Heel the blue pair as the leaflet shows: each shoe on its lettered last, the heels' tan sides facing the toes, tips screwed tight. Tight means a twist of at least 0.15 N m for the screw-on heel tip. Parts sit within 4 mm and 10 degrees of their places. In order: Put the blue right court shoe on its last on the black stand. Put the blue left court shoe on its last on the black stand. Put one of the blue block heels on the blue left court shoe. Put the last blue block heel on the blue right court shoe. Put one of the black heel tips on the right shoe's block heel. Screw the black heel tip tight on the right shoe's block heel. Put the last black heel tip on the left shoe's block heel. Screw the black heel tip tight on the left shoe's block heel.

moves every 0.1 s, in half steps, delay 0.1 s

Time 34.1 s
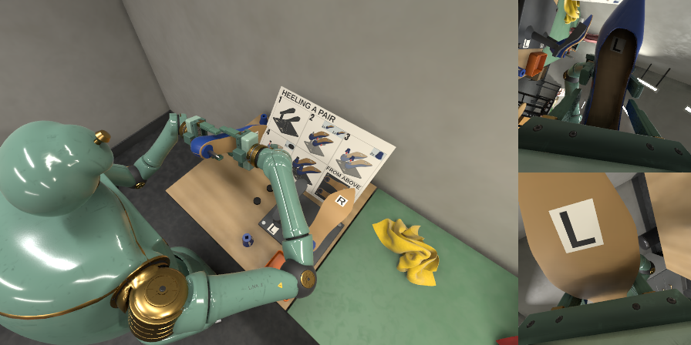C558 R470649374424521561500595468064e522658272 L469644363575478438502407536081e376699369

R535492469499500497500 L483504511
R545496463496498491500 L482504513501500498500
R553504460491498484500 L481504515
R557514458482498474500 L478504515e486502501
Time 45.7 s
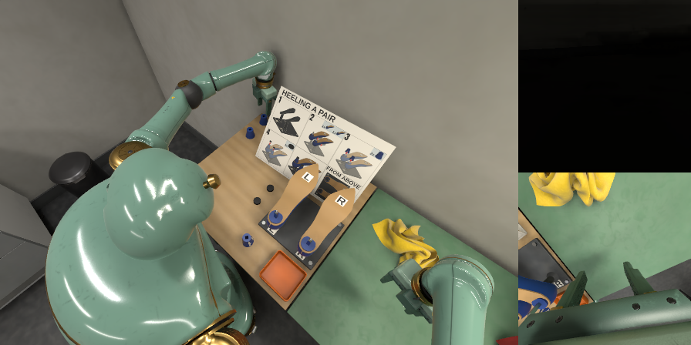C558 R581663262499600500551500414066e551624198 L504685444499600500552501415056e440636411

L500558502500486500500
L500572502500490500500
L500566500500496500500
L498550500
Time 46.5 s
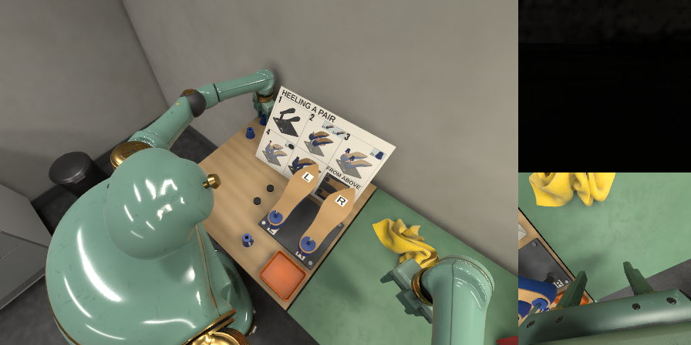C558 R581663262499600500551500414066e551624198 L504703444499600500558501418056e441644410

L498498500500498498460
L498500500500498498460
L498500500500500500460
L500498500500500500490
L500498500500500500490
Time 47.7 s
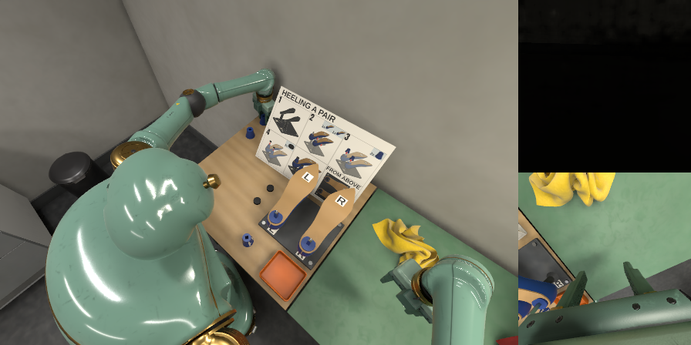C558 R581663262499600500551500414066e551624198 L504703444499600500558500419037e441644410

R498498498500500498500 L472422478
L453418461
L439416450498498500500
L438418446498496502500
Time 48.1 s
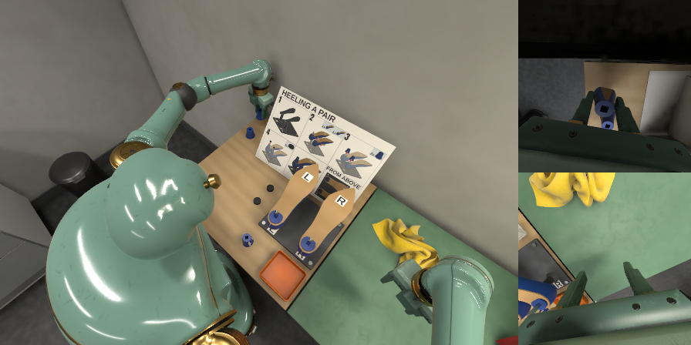C558 R581663262500600500551500414066e551624198 L501691441500600501558501419037e432638413

L444422435498496502500
L453428424498494502500
L463436414497494503500
L475444405497494503500
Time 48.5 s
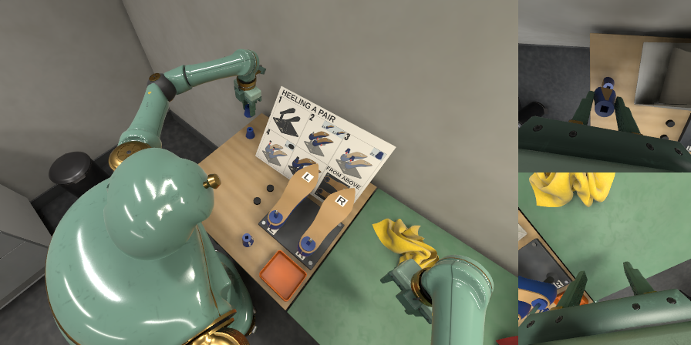C558 R581663262500600500551500414066e551624198 L488672427501600501561501421037e417630414

L492454396498494502500
L503466390
L516478389498496502500
L524486389498494502500
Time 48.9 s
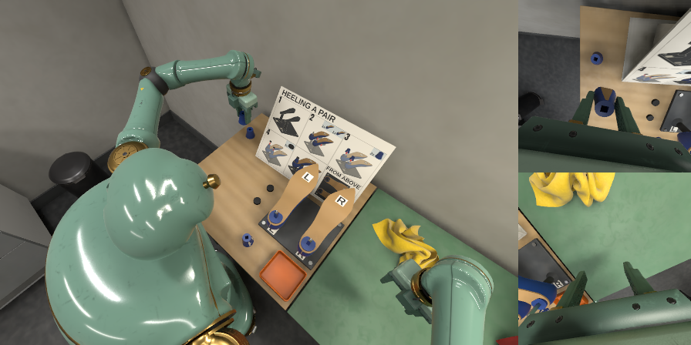C558 R581663262500600500551500414066e551624198 L485663409500600501564501423037e415624414

L532492386498494500500
L534494387498494500500
L534496389498494500500
L536496389498494500500
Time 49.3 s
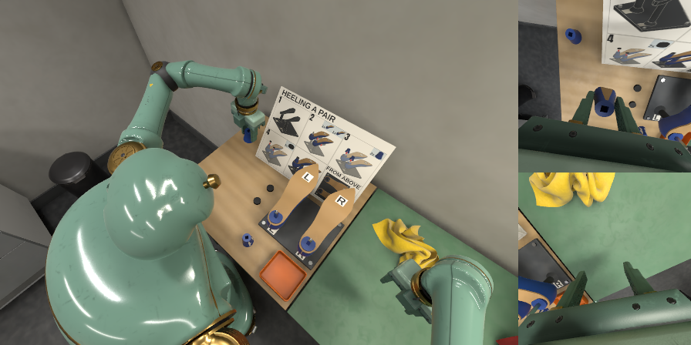C558 R581663262500600500551500414066e551624198 L491660382499600501567501426037e427619413

L536496387498496500500e591480474
L536496387498496500500e595480465
L536498387498494500500e595482459
L534498389498494500500
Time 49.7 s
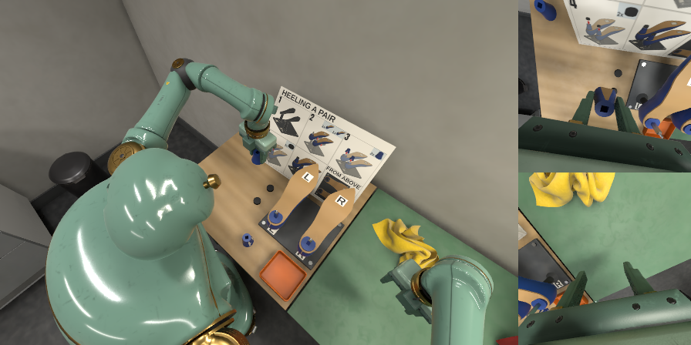C558 R581663262500600500551500414066e551624198 L499659359499600501570501429037e446614408

L534496389498494500500
L536496387
L536496391498496498500e580484431
L532496398e570488431
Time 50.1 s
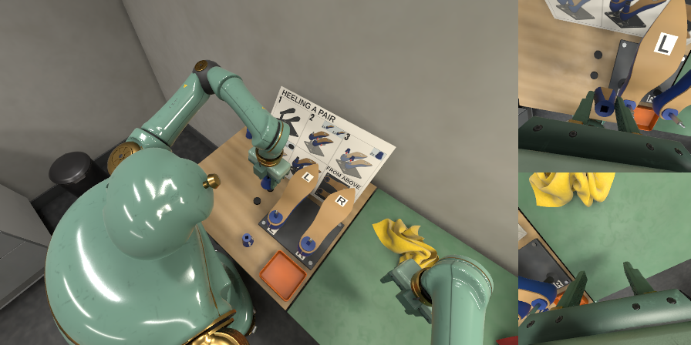C558 R581663262500600500551500414066e551624198 L506659336498600501573502431037e465608395

L526498418498498500500e553492442
L517498440e536494457
L509498467
L503500488
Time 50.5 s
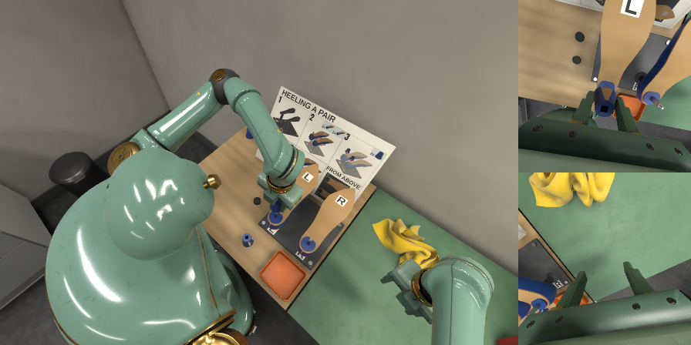C558 R581663262500600500551500414066e551624198 L511659320499600501574502433037e477606383

hold
hold
hold
hold
hold
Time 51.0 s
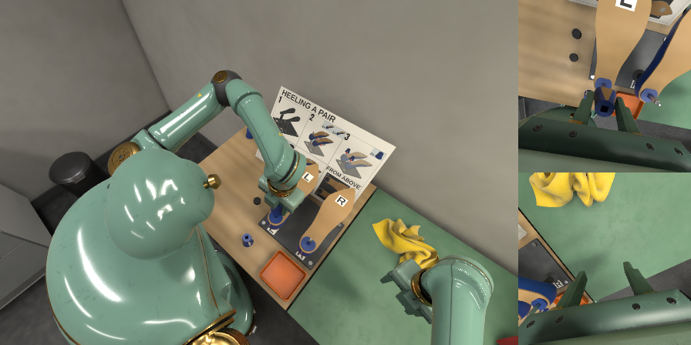C558 R581663262500600500551500414066e551624198 L512659318499600500574501433037e478606382

L498498500
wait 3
L498502502
L496506501
L494508501
L496510501
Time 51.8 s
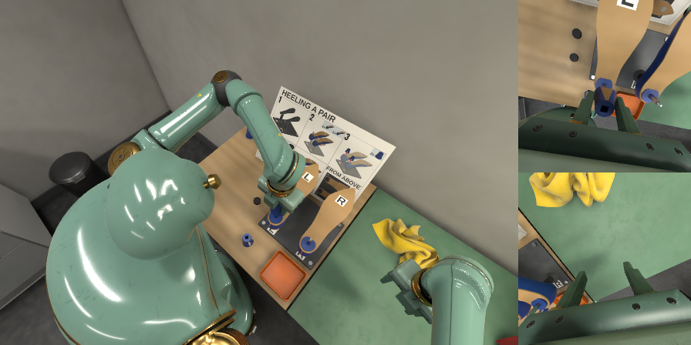C558 R581663262500600500551500414066e551624198 L512659318499600500574501433037e478606382

L498510500
L498510500
L498510500
L500510500
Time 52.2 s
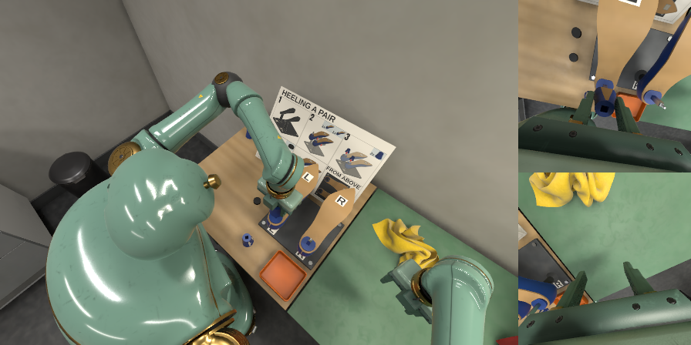C558 R581663262500600500551500414066e551624198 L511662318499600500574501433037e478608382

L500510500
L498510500
L498510500
L500510500
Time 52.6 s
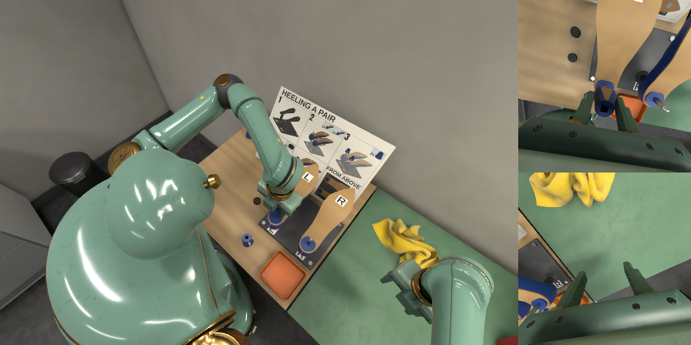C558 R581663262500600500551500414066e551624198 L511664318499600500574501433037e479609382

L500510500
L498510500
L498510500
L498510500
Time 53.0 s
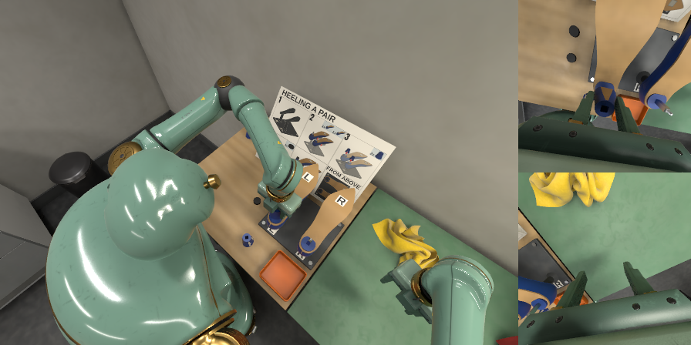C558 R581663262500600500551500414066e551624198 L511666318499600500574501433037e479611383

L500510500
L498510500
L498510500
L498510500
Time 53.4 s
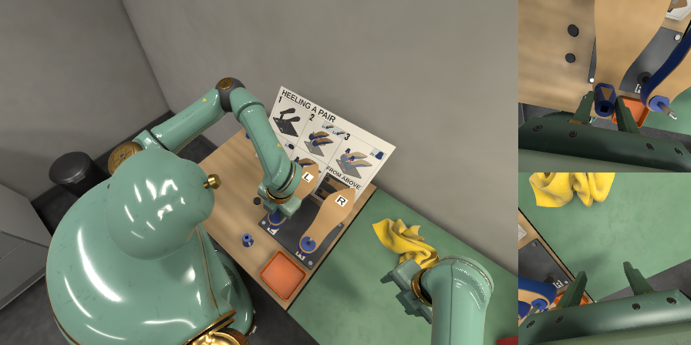C558 R581663262500600500551500414066e551624198 L511669318499600500574501433037e479612383

L500510500e502516502
L500510500
L498510500
L498510500
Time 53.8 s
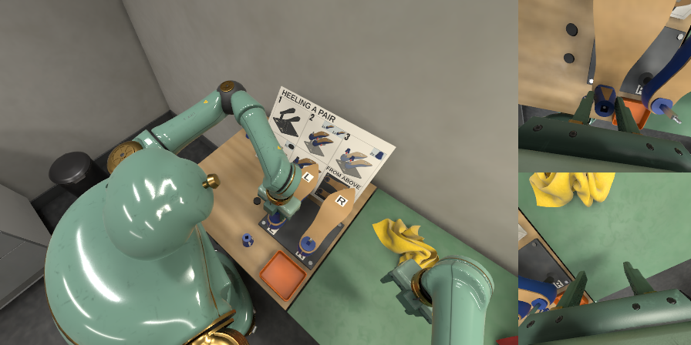C558 R581663262500600500551500414066e551624198 L511672318499600500574501433037e480615383

L500510500
L500510500
L498508500
hold
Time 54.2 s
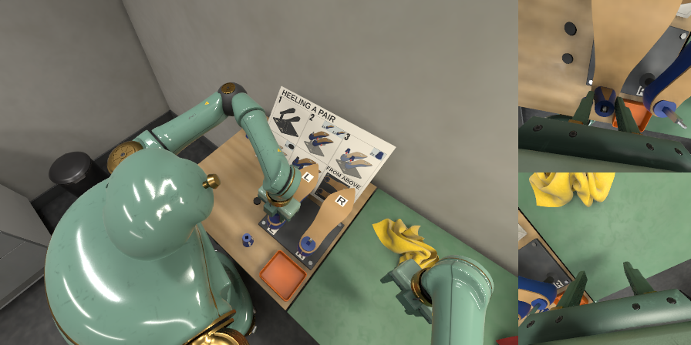C558 R581663262500600500551500414066e551624198 L511674318499600500574501433037e480617383

hold
L500500500500500500518
hold
hold
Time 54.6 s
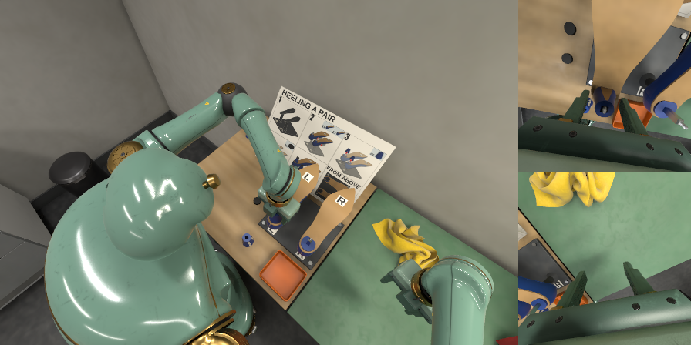C558 R581663262500600500551500414066e551624198 L511674318499600500574501433055e480617383

hold
L498494500
L498468500
L497442505
L485436532
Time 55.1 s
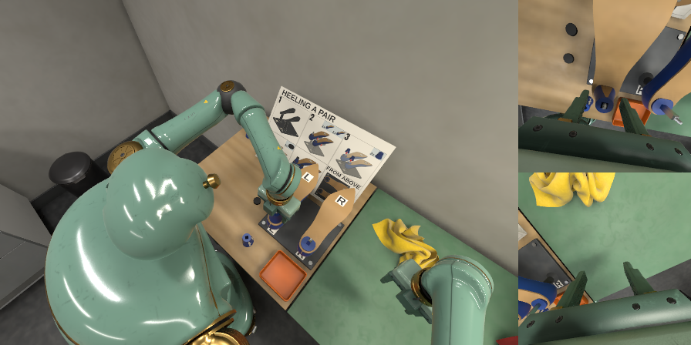C558 R581663262500600500551500414066e551624198 L511670318499600500574501433055e480615383

L472448564e448476550
L463476588500502500500
L458502599500506500500
L456514603500508500500
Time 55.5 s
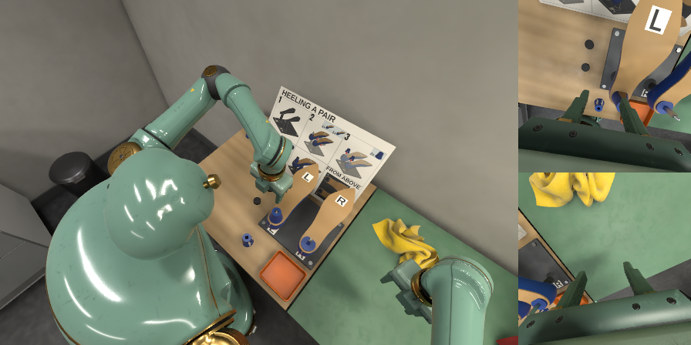C558 R581663262500600500551500414066e551624198 L507662330500600500574500432055e470609392

L454516603502508500500e408536568
L453518605502508502500e406540558
L455518605502508502500
L459520606502508500500
